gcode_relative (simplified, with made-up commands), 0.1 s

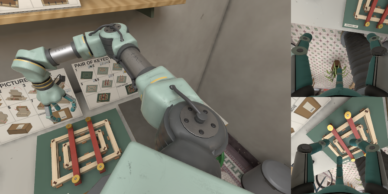R 548 -272 220, 0 0 -100, -98 19 -1, 59, tips 0 -38 147, 33 19 147, -32 19 146. L 443 86 346, 0 0 -100, 0 -100 0, 142, tips 0 82 147, 71 -41 147, -71 -41 147. Base. Head -65 44. Camera 61 -75 685, 30 -65 -70, -91 -42 0

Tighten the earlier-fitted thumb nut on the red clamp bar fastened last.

T1 G91 G1 X0.0 Y-0.5 Z1.7 A0.0 B0.0 C0.0 S59.9
